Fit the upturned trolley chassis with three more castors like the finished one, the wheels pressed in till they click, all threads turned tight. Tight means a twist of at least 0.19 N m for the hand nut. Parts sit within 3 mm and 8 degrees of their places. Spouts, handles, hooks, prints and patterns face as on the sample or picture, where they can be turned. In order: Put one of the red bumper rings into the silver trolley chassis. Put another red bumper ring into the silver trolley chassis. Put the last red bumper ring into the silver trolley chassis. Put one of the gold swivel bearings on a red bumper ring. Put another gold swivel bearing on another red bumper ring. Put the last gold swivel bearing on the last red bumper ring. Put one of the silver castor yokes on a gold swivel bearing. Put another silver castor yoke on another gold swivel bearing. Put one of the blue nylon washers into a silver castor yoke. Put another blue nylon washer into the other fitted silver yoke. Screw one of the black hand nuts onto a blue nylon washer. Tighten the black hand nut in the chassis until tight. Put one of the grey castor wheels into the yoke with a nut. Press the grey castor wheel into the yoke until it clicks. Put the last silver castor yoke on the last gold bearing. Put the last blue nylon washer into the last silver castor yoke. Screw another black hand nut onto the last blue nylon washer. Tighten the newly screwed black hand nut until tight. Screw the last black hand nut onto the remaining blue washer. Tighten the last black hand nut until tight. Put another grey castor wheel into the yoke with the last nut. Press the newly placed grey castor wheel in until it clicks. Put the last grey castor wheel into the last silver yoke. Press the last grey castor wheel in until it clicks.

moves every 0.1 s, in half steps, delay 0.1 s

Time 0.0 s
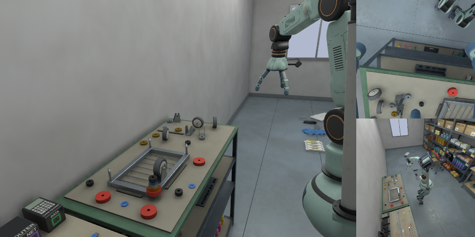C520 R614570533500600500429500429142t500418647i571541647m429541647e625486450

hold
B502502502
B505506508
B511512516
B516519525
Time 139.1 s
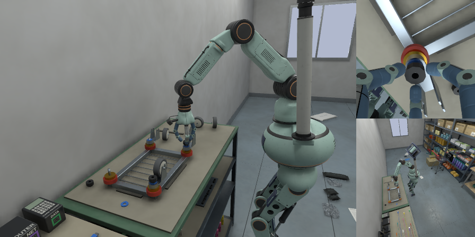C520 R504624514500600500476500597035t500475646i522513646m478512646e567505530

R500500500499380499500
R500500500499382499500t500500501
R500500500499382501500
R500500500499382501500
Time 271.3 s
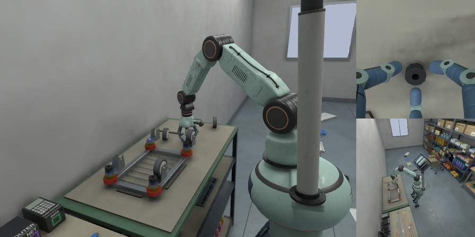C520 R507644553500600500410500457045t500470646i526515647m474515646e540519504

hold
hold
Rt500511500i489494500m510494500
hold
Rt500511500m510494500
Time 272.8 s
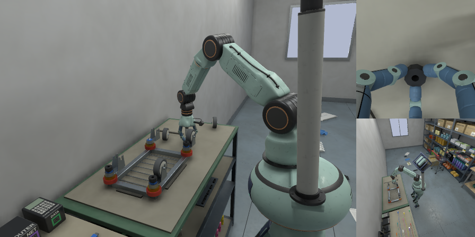C520 R507641553500600500410500457026t500479646i518510646m482510646e541518503

R496412498500498500500
R476412492500486500500
R455426484501470499500
R433448478501454499500
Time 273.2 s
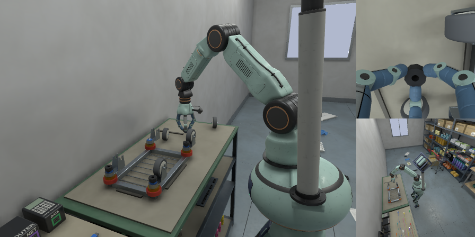C520 R504624552500600500413500450026t500479646i518510646m482510646e544509497

R416470471499444499500
R411480468499438499500
R408480468500436500500
R409480467499438501500
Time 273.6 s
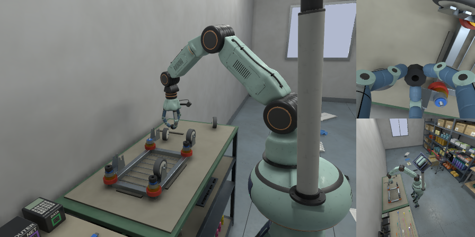C520 R486616546501600501442501419026t500479646i518510646m482510646e538510492

R409482467499438501500
R408486468499438501500
R412492470500440500500
R426496473501450501500
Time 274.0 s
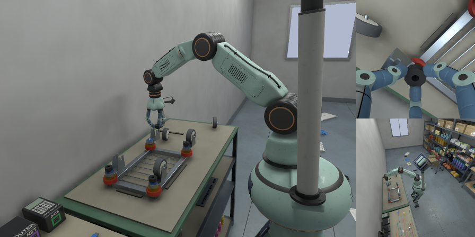C520 R466613539501600500485500401026t500479646i518510646m482510646e529516490

R447500481501464501500
R475500491499482501500
R492502497499494501500
hold
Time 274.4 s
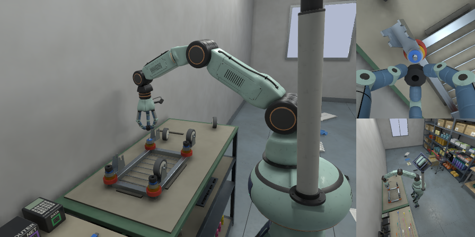C520 R456612536501600500507500400026t500479646i518510646m482510646e523522488

hold
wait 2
R501498501
hold
R501500501
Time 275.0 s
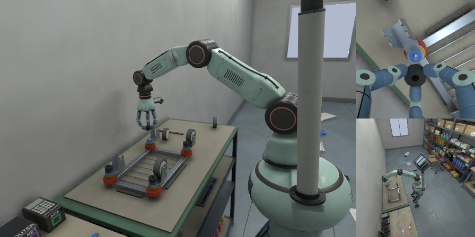C520 R456612536500600500507500400026t500479646i518510646m482510646e523522488

hold
hold
hold
R500512500501500499500
R499526499
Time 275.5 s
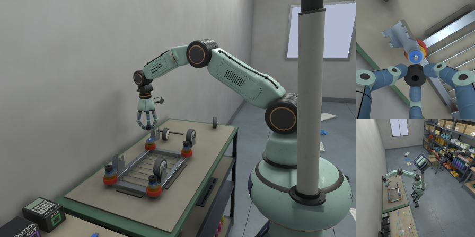C520 R457613536500600501507501400026t500479646i518510646m482510646e523522488

R500536497503500500500
R501540499503500500500
R501534499501500499500
R500528500
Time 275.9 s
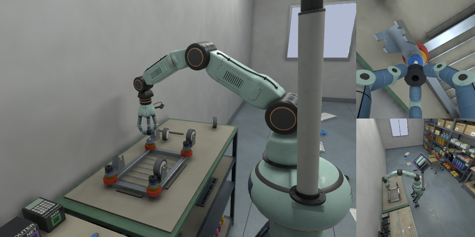C520 R457620536501600502508502400026t500479646i518510646m482510646e522524489

R500520500t500510496i489493495
R500514500
R500510500
R500508500
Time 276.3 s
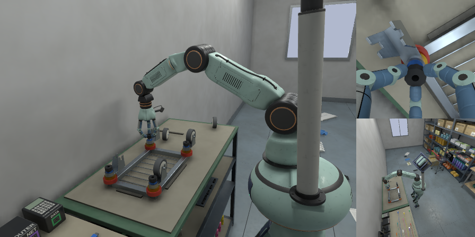C520 R457624536501600502508502400026t500479646i518510646m482510646e521526489

hold
hold
R501502501499500501500t500511495i488492494
R501502501496508501500
R500502500497544503500
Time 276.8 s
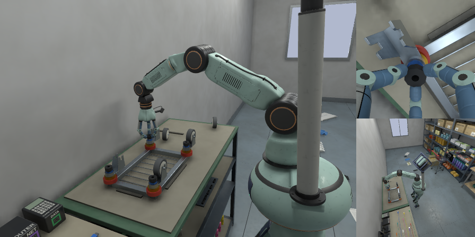C520 R457625536501600502508502400026t500479646i518510646m482510646e521527489

R500502500499584501500
R500502500500602500500
R500502500500608500500i487493493m512491494
R500502500500606500500
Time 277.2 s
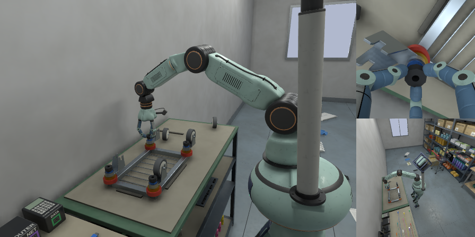C520 R456625536500600500457500410026t500479645i518509646m482511646e521527490

R500502500500606500500
R500502500500606500500
R500502500500606500500
R500502500500606500500
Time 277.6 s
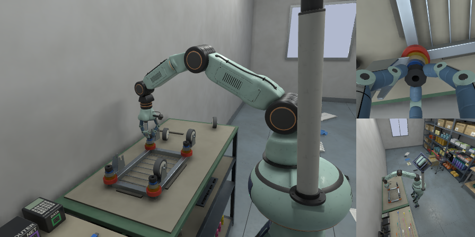C520 R456625536500600500405500467026t500479645i518510646m482511646e521527490

R500502500500602500500
R500502500500578500500
R500502500500550500500
R500502500500538500500
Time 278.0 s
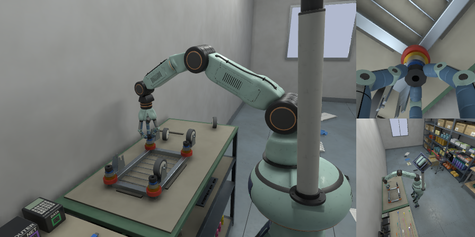C520 R456625536500600500407500536026t500479645i518510646m482511646e521527490

R500502500500536500500
R500502500500536500500
R500502500500540500500
R500502500500562500500
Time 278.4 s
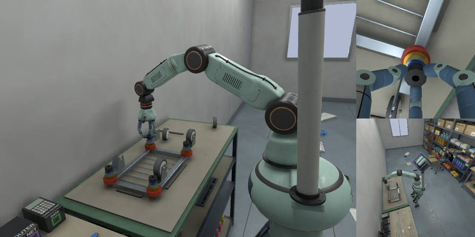C520 R456625536500600500421500561026t500479645i518510646m482511646e521527490

R500502500500590500500
R500502500501604499500
R500502500501600499500
R500502500500578500500
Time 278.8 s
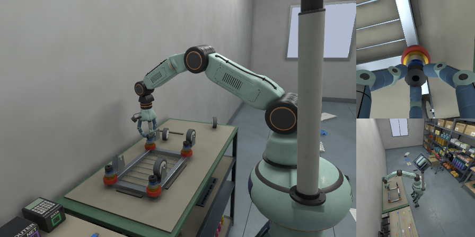C520 R456625536500600500469500595026t500479645i518510646m482511646e521527490

R503502500500550500500i486494494m511490494
R503502500500538500500
R500502500500536500500
R500502500500536500500
